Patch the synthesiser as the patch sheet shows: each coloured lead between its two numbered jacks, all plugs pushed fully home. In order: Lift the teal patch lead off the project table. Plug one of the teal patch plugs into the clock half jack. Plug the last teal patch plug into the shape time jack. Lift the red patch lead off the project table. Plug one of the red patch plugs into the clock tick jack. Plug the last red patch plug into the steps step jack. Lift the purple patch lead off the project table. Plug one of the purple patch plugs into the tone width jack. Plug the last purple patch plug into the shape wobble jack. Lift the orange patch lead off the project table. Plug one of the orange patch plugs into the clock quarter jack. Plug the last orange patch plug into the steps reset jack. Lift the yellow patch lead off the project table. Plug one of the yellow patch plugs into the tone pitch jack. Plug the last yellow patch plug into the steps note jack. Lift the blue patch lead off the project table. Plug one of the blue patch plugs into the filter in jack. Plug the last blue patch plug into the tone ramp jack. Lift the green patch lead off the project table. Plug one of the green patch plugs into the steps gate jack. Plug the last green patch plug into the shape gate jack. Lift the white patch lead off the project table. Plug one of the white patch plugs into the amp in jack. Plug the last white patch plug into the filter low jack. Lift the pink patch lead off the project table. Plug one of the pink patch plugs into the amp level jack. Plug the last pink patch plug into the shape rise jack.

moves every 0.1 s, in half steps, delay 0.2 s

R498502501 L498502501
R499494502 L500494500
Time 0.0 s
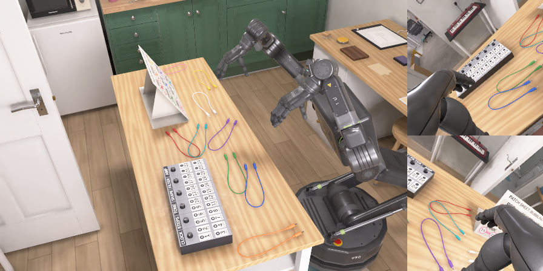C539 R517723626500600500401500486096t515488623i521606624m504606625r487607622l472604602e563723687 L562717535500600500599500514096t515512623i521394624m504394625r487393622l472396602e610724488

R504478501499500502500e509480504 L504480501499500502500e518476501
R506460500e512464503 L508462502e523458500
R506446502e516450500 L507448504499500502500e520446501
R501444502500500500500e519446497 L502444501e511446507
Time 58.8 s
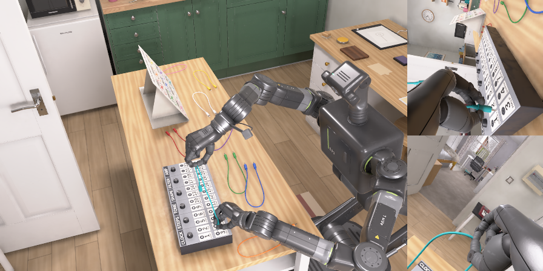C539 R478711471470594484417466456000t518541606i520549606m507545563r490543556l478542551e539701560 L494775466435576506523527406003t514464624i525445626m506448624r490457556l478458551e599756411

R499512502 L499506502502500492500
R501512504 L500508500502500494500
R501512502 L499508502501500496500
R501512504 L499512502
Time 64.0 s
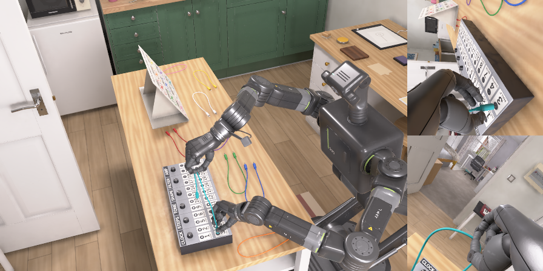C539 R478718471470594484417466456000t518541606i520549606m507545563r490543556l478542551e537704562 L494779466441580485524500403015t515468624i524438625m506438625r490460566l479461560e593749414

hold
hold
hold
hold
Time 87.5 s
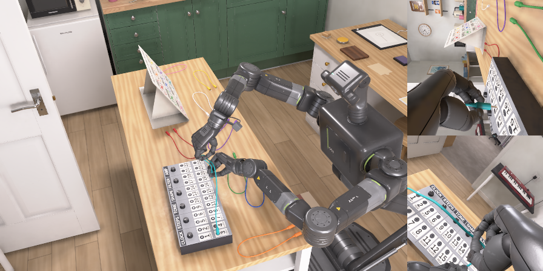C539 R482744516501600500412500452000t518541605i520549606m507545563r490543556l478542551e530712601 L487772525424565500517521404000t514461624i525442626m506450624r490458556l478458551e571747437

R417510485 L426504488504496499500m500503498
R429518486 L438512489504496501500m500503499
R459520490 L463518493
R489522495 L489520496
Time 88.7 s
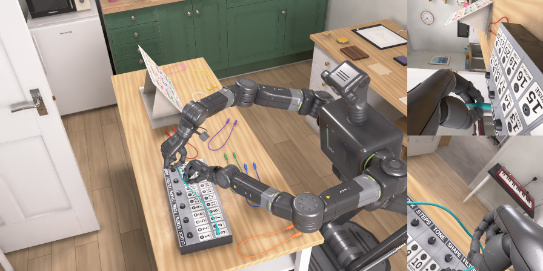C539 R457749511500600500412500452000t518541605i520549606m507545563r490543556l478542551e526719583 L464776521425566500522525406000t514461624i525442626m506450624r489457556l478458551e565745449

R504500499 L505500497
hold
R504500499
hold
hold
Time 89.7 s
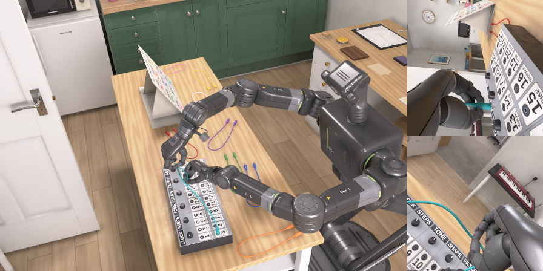C539 R457750511500600500412500452000t518541605i520549606m507545563r490543556l478542551e526719583 L465776521427569502523527407000t514461624i525442626m506451624r489457556l478458551e565746448

R504512501e500500500 L502506499506500495500
R504512499e501498498 L502510499505500497500
R504512499 L502512499
R502512499 L502510499
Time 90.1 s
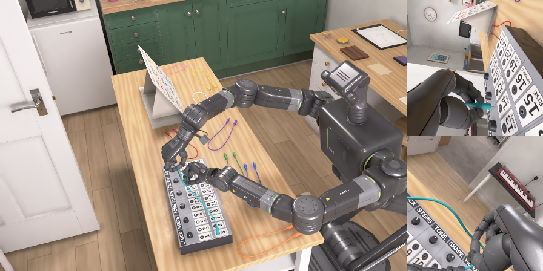C539 R457752511500600500412500452000t518541605i520549606m507545563r490543556l478542551e526720584 L465778521430572505524530408000t514461624i525442626m506451624r489457556l478458551e565748449

R502512499 L502510501
R502512499 L504510501
R504512499 L504512499
R504510499 L504512499
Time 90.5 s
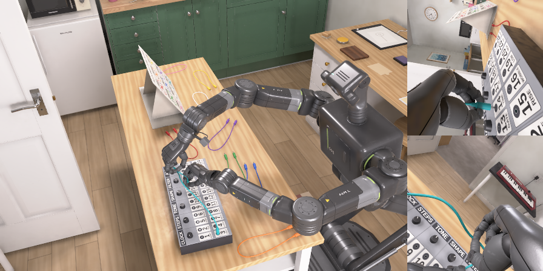C539 R457755511500600500412500452000t518541605i520549606m507545563r490543556l478542551e526721585 L464780521430572506524531408000t513461624i525443626m506451624r489457556l478458551e565750449

Lt503488496i498510497m499503499
L502508499499500498500t503487496
Lt503486495i498511496m499504498
Li497511496
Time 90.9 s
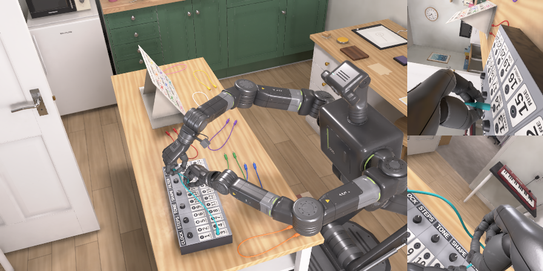C539 R457756511500600500412500452000t518541605i520549606m507545563r490543556l478542551e526721585 L465781521430571506524531408000t513460624i525443626m506451624r489457556l478458551e565750449

Lm500505498
hold
R502502501 L502504499
R502504501
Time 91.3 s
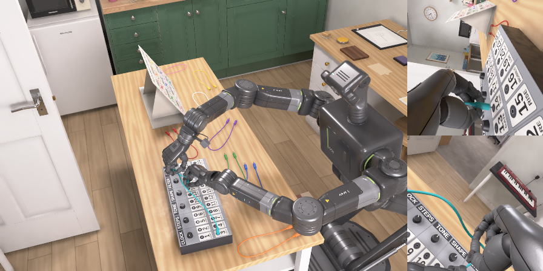C539 R457756511500600500412500452000t518541605i520549606m507545563r490543556l478542551e526721585 L465781521431572506525531408000t513460624i524443626m506451624r489457556l478458551e565750449

R502506501 L502506499
R502506499 L504508499
R502506499 L504510499
hold
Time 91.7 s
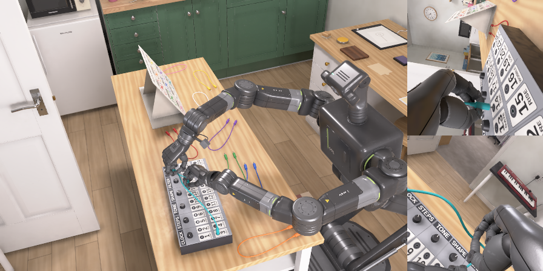C539 R457757511500600500412500452000t518541605i520549606m507545563r490543556l478542551e525722585 L464781521431572506525531408000t513460624i524443626m506451624r489457556l478458551e565750449

L504510499
R504502501
L504508499
hold
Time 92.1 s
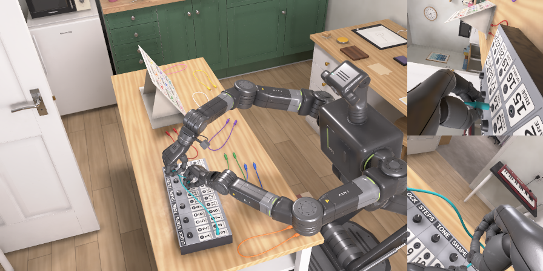C539 R457758511500600500412500452000t518541605i520549606m507545563r490543556l478542551e525722585 L464782521431572506525531408000t513459624i524444626m506451624r489457556l478458551e565751449

hold
L504504499t503488496i498509497m500503498r500500501l500500501
L504500499t503496498i499504498m500497499r500501502l501501503
L504498499496500499500t502505500i500497499m500490500r501502506l501502506
R502500499 L504496501491500495500t502509500i500494499m500488501r501503507
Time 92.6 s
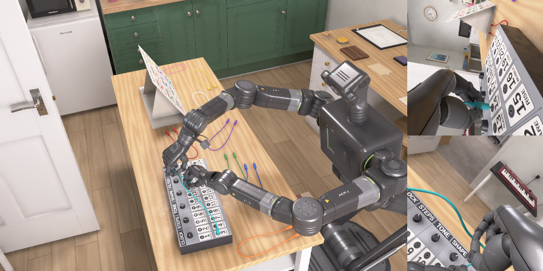C539 R457758511500600500412500452000t518541605i520549606m507545563r490543556l478542551e525722585 L464782521431572505525531408000t513459624i524444626m506451624r489457556l478458551e565751449

L505490506480502490500t502509501r500501508l500501503e488460526
L504484507471504487500t501507501i500496500r500500506l500500502
L504482507465504485500t500502500i500499500r500500504l500500502
L504486507467504486500
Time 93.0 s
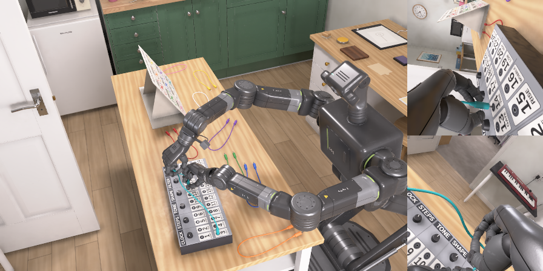C539 R457758511500600500412500452000t518541605i520549606m507545563r490543556l478542551e525722585 L465780521436577497525517405015t515468624i524438625m506438625r490460565l478460557e563744454

L503490503478502489500t500499500r500500499l500500502
Ll501501502
hold
hold
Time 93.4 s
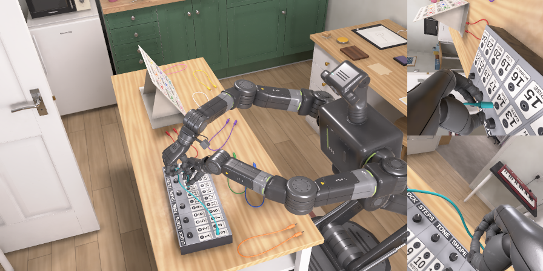C539 R457758511500600500412500452000t518541605i520549606m507545563r490543556l478542551e525722585 L465778522442580485524499403015t515468624i524438625m506438625r490460566l478461559e561738461

hold
hold
hold
L501502498
hold
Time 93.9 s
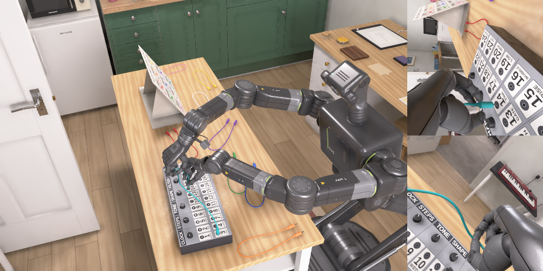C539 R457758511500600500412500452000t518541605i520549606m507545563r490543556l478542551e525722585 L465778522442580485524500403015t515468624i524438625m506438625r490460566l479461560e561738461

hold
hold
L504500499
hold
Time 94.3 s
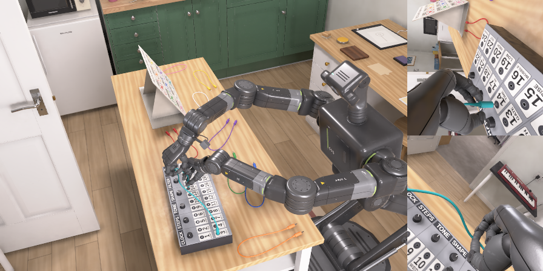C539 R457758511500600500412500452000t518541605i520549606m507545563r490543556l478542551e525722585 L465778521442580485524500403015t515468624i524438625m506438625r490460566l479461560e561738461

hold
L502498499
L506492500
L510486501
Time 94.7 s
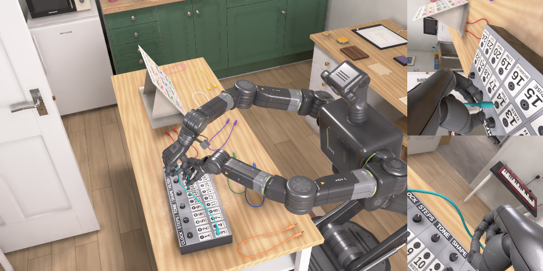C539 R457758511500600500412500452000t518541605i520549606m507545563r490543556l478542551e525722585 L465778521442580485524500403015t515468624i524438625m506438625r490460566l479461560e561738461

L516478501
R504498499 L522466503
R504494499 L536446507
R504488499 L543434509e513450479
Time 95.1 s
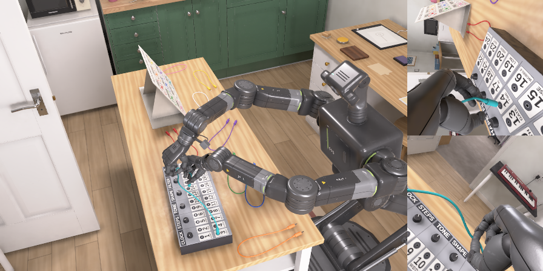C539 R457758511500600500412500452000t518541605i520549606m507545563r490543556l478542551e525722585 L467774522442580485524500403015t515468624i524438625m506438625r490460566l479461560e561737460

R504484499 L532454506
R505482497500502500500 L514482502
R503488497
hold
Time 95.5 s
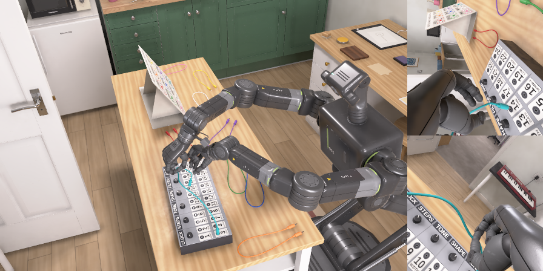C539 R457755511500600500412500452000t518541605i520549606m507545563r490543556l478542551e526721585 L473764524442580485524500403015t515468624i524438625m506438625r490460566l479461560e563728456

hold
hold
L504500499
hold
L499512498
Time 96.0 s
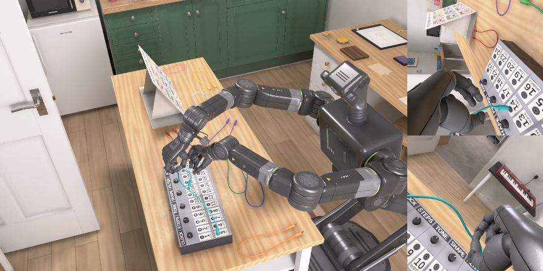C539 R457754511500600500412500453000t518541606i520549606m507545563r490543556l478542551e526720584 L473764524442580485524500403015t515468624i524438625m506438625r490460566l479461560e563728456

L491532495501502502500
R502502501 L483546495
L478546491
L479536494
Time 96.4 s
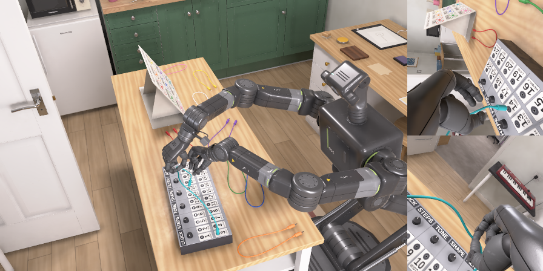C539 R457754511500600500412500453000t518541606i520549606m507545563r490543556l478542551e526720584 L471768523441580486523500403015t515468624i524438625m506438625r490460566l479461560e562732457

L485526495
L490520497
L490518497
L492516498
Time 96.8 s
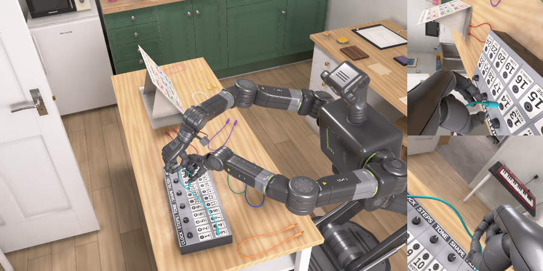C539 R457754511500600500412500453000t518541606i520549606m507545563r490543556l478542551e526720584 L467774522441580486523500403015t515468624i524438625m506438625r490460566l479461560e561736459

hold
hold
Lr500500501
hold
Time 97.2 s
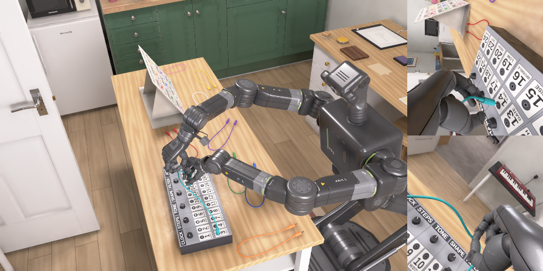C539 R457754511500600500412500453000t518541606i520549606m507545563r490543556l478542551e526720584 L465777522441580486523500403015t515468624i524438625m506438625r490460566l479461560e561739461

hold
L504498499t500503500i500497500m500497500
L508492500t500505500i500496500m500496500r499499500
R504498499 L515484500m500496500
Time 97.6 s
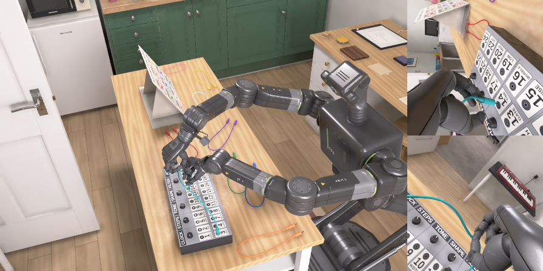C539 R457754511500600500412500453000t518541606i520549606m507545563r490543556l478542551e526720584 L465777522441580486523500403015t515468624i524438625m506438625r490460566l479461560e561739460

R509498499 L520476502
R515496500 L526470504e506468487
R522492505 L532464506499500502500e510462482
R529486507 L540470506496498513500r501500500e513462471
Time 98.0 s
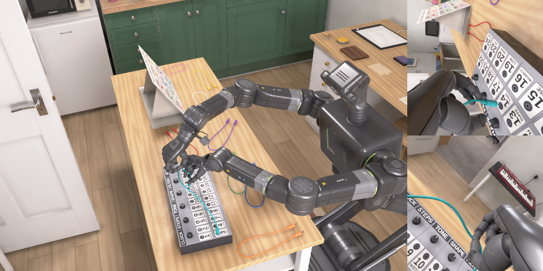C539 R458753511500600500412500453000t518541605i520549606m507545563r490543556l478542551e526720585 L468773522441580486523500403024t515473624i524434625m506434625r490459566l479461560e562735458

R536484507500498500500 L548484508493498523500e518468462
R538486505 L546494508494500525500e517472465
R534486504 L536498507496500520500e511482478
R526490504 L520502504499500510500e505494489
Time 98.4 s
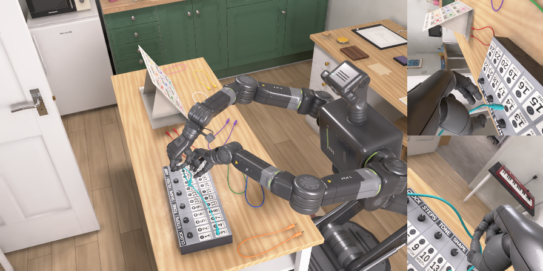C539 R463751512500600500412500452000t518541606i520549606m507545563r490543556l478542551e526718589 L474768524434574483524499403024t515473624i524434625m506434625r490459566l479461560e564729453

R516494503 Le501500498
R508498500
L502502499500500500500
L504500499
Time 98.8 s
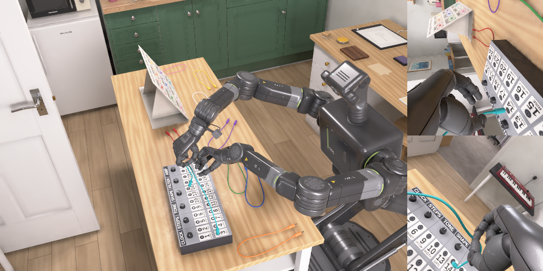C539 R468749513500600500412500452000t518541606i520549606m507545563r490543556l478542551e527717593 L478767525428567482524500403024t515473624i524434625m506434625r491459566l479461560e566726449

hold
L502502499499500502500
L495518496499500510500
L487536494499500518500
